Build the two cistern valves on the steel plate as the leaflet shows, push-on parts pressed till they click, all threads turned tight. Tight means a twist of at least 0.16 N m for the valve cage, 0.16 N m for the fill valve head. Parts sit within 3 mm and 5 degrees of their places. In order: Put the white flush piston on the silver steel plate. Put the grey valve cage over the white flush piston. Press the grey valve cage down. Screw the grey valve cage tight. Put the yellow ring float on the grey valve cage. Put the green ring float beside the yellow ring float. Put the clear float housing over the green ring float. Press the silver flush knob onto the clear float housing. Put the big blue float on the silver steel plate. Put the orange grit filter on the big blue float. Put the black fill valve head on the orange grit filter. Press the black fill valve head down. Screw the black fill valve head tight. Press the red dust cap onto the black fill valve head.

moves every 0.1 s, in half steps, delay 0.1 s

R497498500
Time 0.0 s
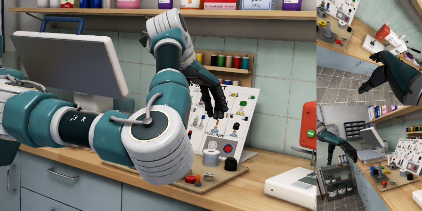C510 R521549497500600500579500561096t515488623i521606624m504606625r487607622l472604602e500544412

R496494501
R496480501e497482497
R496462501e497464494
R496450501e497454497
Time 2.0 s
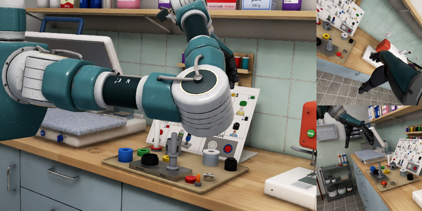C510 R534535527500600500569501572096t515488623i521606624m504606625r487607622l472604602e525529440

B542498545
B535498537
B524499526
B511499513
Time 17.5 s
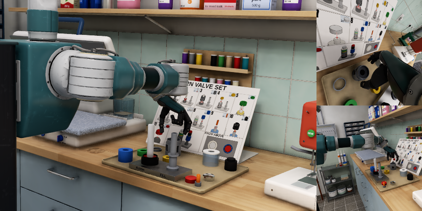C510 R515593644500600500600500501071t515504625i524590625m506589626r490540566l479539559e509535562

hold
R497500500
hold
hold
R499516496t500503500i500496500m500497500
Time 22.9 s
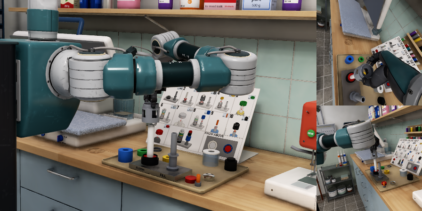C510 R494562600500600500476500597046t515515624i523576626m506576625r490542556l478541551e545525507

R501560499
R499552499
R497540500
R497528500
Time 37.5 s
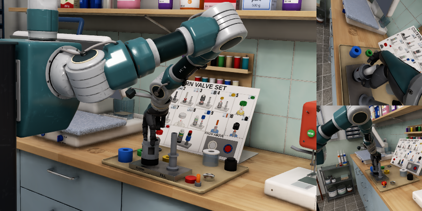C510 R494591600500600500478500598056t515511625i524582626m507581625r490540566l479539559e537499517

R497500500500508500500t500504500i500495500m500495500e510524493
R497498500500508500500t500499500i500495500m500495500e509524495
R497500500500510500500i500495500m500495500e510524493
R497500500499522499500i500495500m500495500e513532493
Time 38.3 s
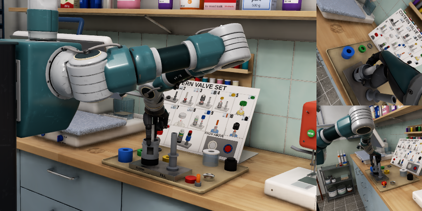C510 R495591600499600500529500596049t515512625i524574626m507577626r490540566l479539559e540510520

R499502499501610499500t501517498i499492498m499490497r500500497l501500497
R497500497501612499500t501515498i499491498
R497500497500612500500t501516498i499490498m500489498r500500497l501501497e446502591
R497500497499612501500r500500497
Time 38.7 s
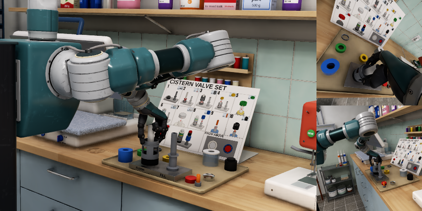C510 R495592600499600501590500544045t515514624i525574625m506575625r491540562l479539556e531513538

R496500496497612500500l500500498e447508572
R494502494499612501500r500500497l500500498e449504563
R494502494500610500500e458510549
R494502494499610501500t500516497r499501497l500501498e467516537
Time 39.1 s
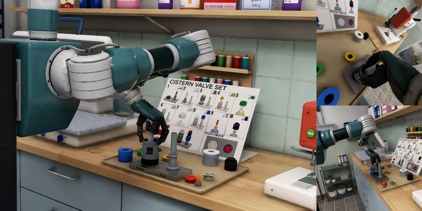C510 R496592600500600501596500473045t516514625i525573625m507575626r491540559l479540554e523513548

R493502496499612501500e468502530
R493502496501612501500e480504519
R492502497501610501500t498517498m499491498r500501499l500501499
R493502498503610503500
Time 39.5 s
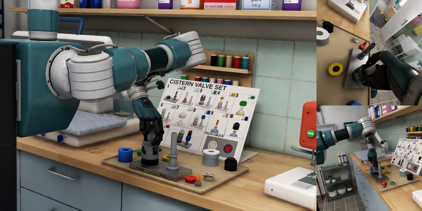C510 R496592599501600500546500411045t516513624i525573625m507574625r490541557l478541552e517515555

R493502498503612503500
R493502498503612503500t498518498r500502499l500500499
R492502500501610501500
R493502501501600501500e538506458
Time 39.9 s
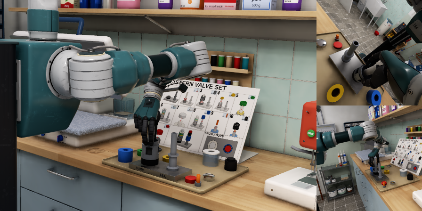C510 R495592599500600499466500406045t515512624i525572625m506573625r490542556l478542551e522521552

R493502501503586500500
R494502503503554500500t500518498i499494499m500493498
hold
R496502501501504501500
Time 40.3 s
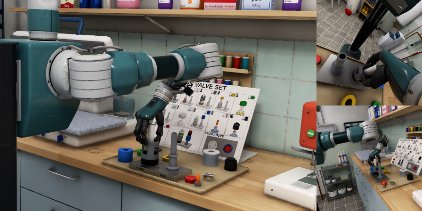C510 R495592599500600499424500435046t514512624i524572625m506573625r490543556l478542551e528521544

hold
Rt501516498i499494499m500493499
R496500501t500507500i499498500m500497500
Rt500499500i500501500m500501500
R496498501i500501500
R497498500501498499500t500499500i500502500m500502500
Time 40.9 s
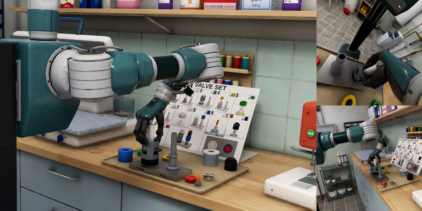C510 R494592599500600499424499436047t515511625i524573626m507574626r490543556l478542551e529522543

R497498500501486499500t499498500i500502500m500502500
R497498500501470499500t499496500i500505500m500505500
R497498500500438500500t500494500i500511500m500510500r500499502l500499501
R499500499499408499500t501497500i499510500r500498506l501498505
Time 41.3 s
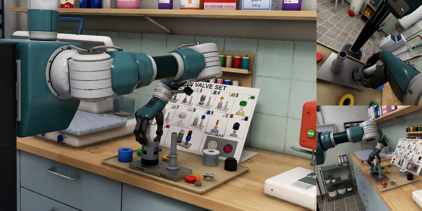C510 R494592599500600500431500428053t514508625i525576626m507577625r490543556l478542551e528521545

R499500499499390499500t501500500r500498505l501499504
R500498500500386497500t500503500r500497504l501499506
R500498500500384497500r500498503
R500498500499384499500t500502500r500499503l500499504e478470515
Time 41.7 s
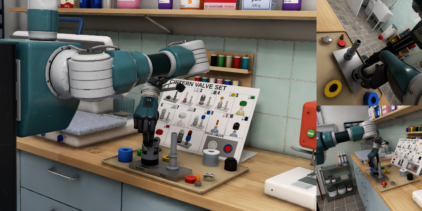C510 R495592599500600501499501400065t515506625i524586626m507586625r490540561l479540556e520520553

R500500500499386499500l500500502
R500498500500386497500r500500502
R499498501500386497500r500501501
R499500501499386499500r500501501
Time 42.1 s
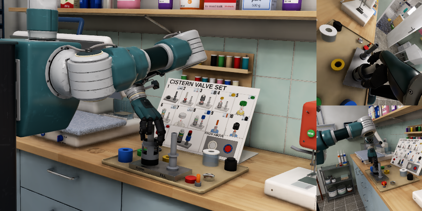C510 R495592599500600500575501433063t515508625i524586626m507586625r490539565l479539559e518513554

R497500503499388499500r500501501
R497498503500388497500e531464454
R496498501501386499500
R496500501500386500500
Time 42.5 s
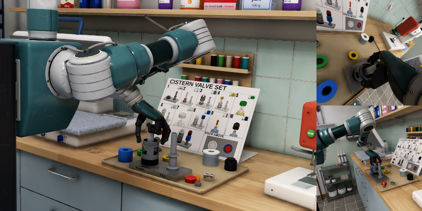C510 R495592600500600500599500512063t515508625i524586626m507586625r490540566l479539560e523506546

R497500500499386499500
R497500500499388499500e547488413
R496500501500388500500
R496500501500388500500
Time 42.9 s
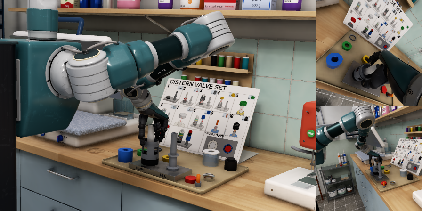C510 R495592600501600499557500582063t515508625i524586626m507586625r490540566l479539560e533502530

R497500500500398500500e518488444
R497500500500414503500
R499496501501446501500
R498494504501478501500
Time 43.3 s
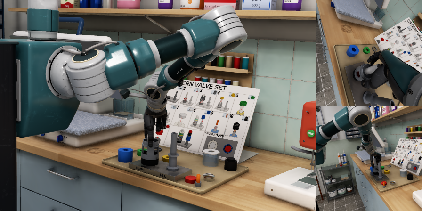C510 R494593599501600499485501599063t515508625i524586626m507586625r490540566l479539560e536497519

R499498501
hold
Ri500499500m500499500
R497500500500504500500t500504500i500495500m500495500e510516493
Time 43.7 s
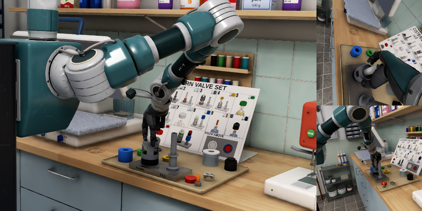C510 R495592600500600500475500597063t515508625i524586626m507586625r490540566l479539560e534494519

R497500500501508499500e514526489
R497500500500508500500t500504500i500496500m500495500e514526489
R497500500500508500500t500504500i500495500m500495500e513522490
R497500500500508500500t500504500i500495500m500495500e512522492
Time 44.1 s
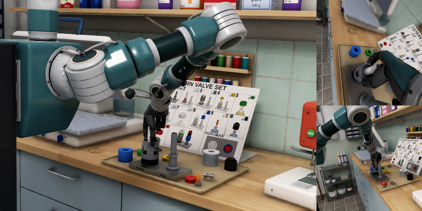C510 R495592600500600500479500598054t515511625i524581626m507581625r490540566l479539560e537498518

R496500498500508500500t500499500i500495500m500495500e512524492
R494500500500518500500i500495500m500495500e514534492
R497500500500534500500t501501500i500499500m500499500
R499500499500562500500t501509499i500498499m500497499r500500499l500500499
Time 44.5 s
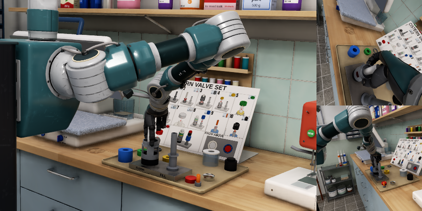C510 R495592600500600500488500599049t514511625i524576626m507576626r490540566l479539560e539503516

R499500499500590500500t501516498i499495499m499495498r500500497l501500497
R499500499501606499500t501517498i499492499m499492498
R499500501501612499500t501515498m499491497r500500497l501500497e465510585
R499500499500612500500t501516498i499490499m500489498r500500497
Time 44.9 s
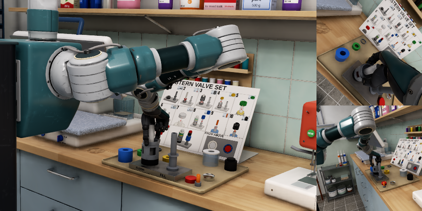C510 R495592600500600500546500589047t515515624i524576625m506577626r490540563l479539557e538510524

R499498499500612500500l500500498e451510588
R497498497500612500500r500500497l500500498e446506582
R497500497500612500500
R496500496499610501500m500490497r500501497l500501498e452510560
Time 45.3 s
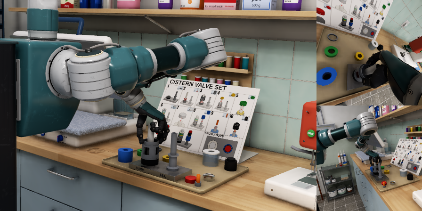C510 R495592600500600501596500527046t515514624i524575626m506576626r491540560l479539555e528512542

R496500496499610501500e456508550
R496500496500612500500e465514539
R496500496500612500500r499501499l500501498e477518525
R496500496500610503500e480504519
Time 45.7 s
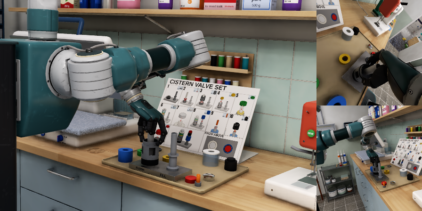C510 R496592599501600500579500438046t516514624i524575626m507576626r491541558l479540552e518515554

R494500497501610501500
R494500497501610501500t499517497i499492498r500501499l500501500
R494500497501610501500
R494500497501610501500e527518477
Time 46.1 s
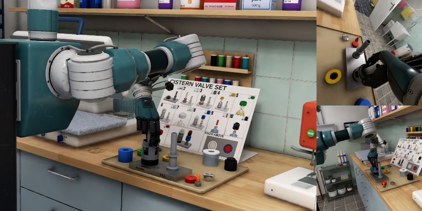C510 R495592599500600500519500402046t516513624i524574626m507575626r490542557l478541551e518518554

R493500498501610501500
R493500498501602501500
R494500500501586501500
R494498500500556500500
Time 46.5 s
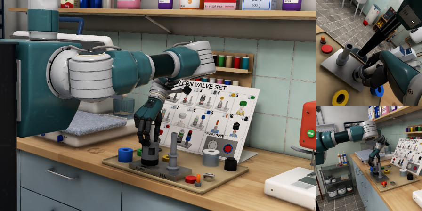C510 R495592599500600500442500418047t514513624i524574625m507575625r490542556l478542551e525521547

R496498498500524500500
Rt503518498i499494499m500492498r500501499
hold
R496498498501498499500t502517498m500493498
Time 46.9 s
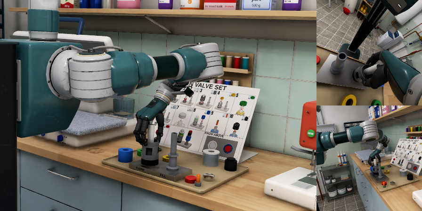C510 R495592599500600500423499436047t514513624i524573625m507575625r490543556l478542551e529521543

Rt500508500i499498500m500497499
Rt499500500i500501500m500501500r500499500
R497496500t499499500
R497496500t499499500i500502500m500502500
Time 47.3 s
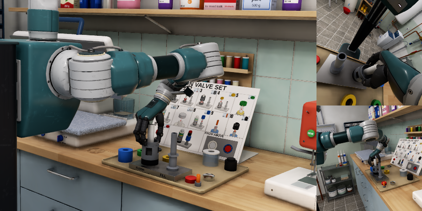C510 R494592599500600500423500436049t514511624i524575625m507575625r490543556l478542551e529521543

R497496500500488500500t499498500i500502500m500503500
R499498499500472500500t500497500i500504500m500505500
R499500499500442500500t500494500i500509500m500509500r500498503l501498502
R499500499500410497500t501497500i500509500r500498506l500499503
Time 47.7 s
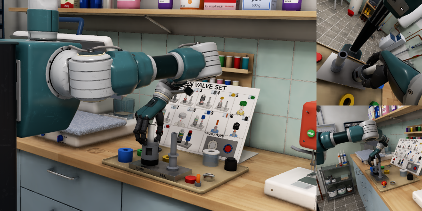C510 R495592599500600500430500428054t514509624i524577625m507579625r490542556l478542551e528521545

R497500500500390497500t501500500l500498505e454484547
R497498500499384499500t501502500
R499498499499384499500r500500502l500500502
R501500499500386497500r500500502l501500502
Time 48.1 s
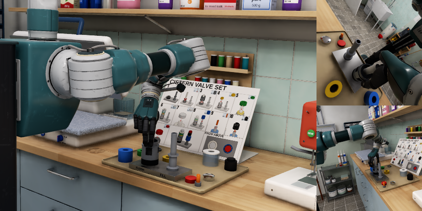C510 R495592599499600500508501400064t515507624i524586625m507586625r490540562l478540556e518517554

R501498501500386497500r500500502
R499498501499386496500r500500502l500500502
R499498501499386496500r500500502l500500502e503460486
R499500501499386499500r500500502
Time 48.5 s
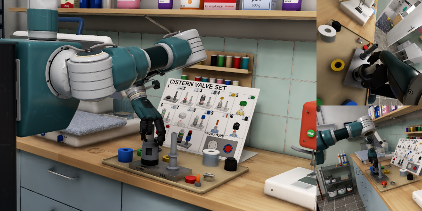C510 R495592599500600500580500440063t515507624i524586625m507586625r490540565l478540558e518510553

R499500501499388499500
R496498501499388499500
R496498501499386499500
R496500501500386500500e545472429
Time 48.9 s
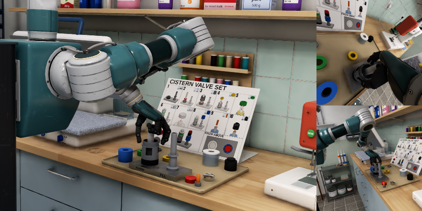C510 R495592600500600500600500510063t515507624i524586625m507586625r490540566l479540560e522505547

R496500501500388500500
R496498501500388500500
R496500501500386500500
R497500500500386500500e531486423
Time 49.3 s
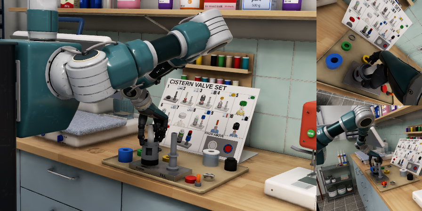C510 R495592600500600499550501587063t515507624i524586625m507586625r490540566l479540560e534500526

R497500500500396500500e518484444
R497500500500412500500
R499498501501444501500
R498496504503476503500
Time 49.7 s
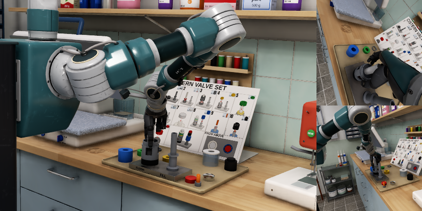C510 R494593599501600499486501599063t515507624i524586625m507586625r490540566l479540560e535496520

hold
R500500500
hold
Rt500501500i499498500m500499500
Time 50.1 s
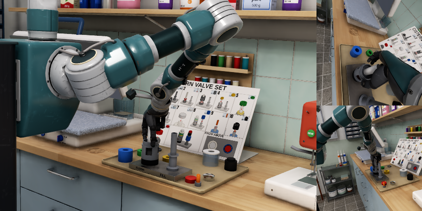C510 R495592600500600500475500597063t515507624i524586625m507586625r490540566l479540560e534493520

R496500501500504500500t500505500i499494500m500495500e507512496
R497500500500506500500e513522490
R499500499500508500500t500505500i500495500m500495500e514524489
R497498500500508500500t500499500i500495500m500495500e514522489
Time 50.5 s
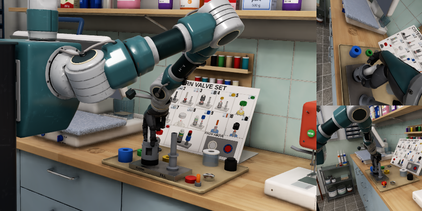C510 R495592600500600500477500597056t515511624i523581625m507582625r490540566l479540560e535495519

R496500498499508499500t500499500i500495500m500495500e513524493
R496500498499510499500i500495500m500495500e513522490
R496500498500518500500i500495500m500495500e514536492
R497500500500532500500t500504500i500499500m500498499
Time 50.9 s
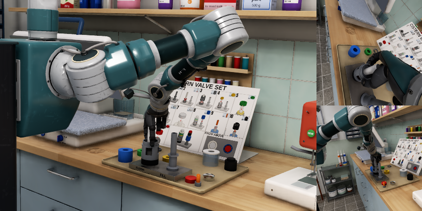C510 R495592600500600500484500599051t515510625i523576625m507576626r490540566l479540560e538500517

R500500497500560500500t501512499i500496499m499495498r500500498l500500498
R500500497500590500500t501521497i499492498m499491497r500500497
R500500500501606499500t501523496i499488498m499487497r500500497l501500497e480520566
R499500501501610499500m500487496r500500497
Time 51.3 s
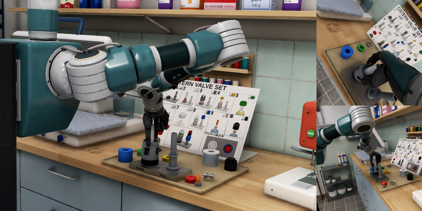C510 R495592600499600499526501596046t516515624i524575625m506576625r490540564l478540558e539508520

R499500499501612499500t500524495i499485497m500485496r500500497l501501498
R500500497500612500500r500500497l500500498
R499500496500610500500i498487497r500500497l500500498e449508579
R497500494500610500500
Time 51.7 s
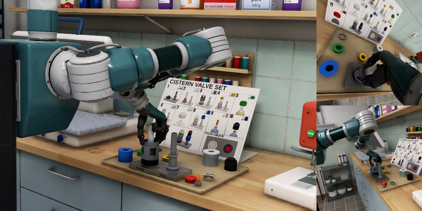C510 R495592600499600501588500547045t515514624i525573625m507575625r490540561l479540555e531512538

R496500496499600499500t502525495r500501497l500501498
R496500496499586501500
R496500496500574500500e475514529
R496500496500566500500r499501499l500501498e473492526
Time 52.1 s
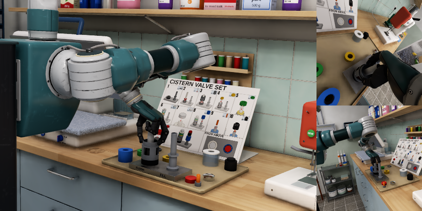C510 R496592600500600500597500475045t516514624i524574625m507575625r491541558l479541553e523516549

R494500497500564500500
R494500497501562501500e484502515
R493500496500550503500r500502499
R493500496499534501500
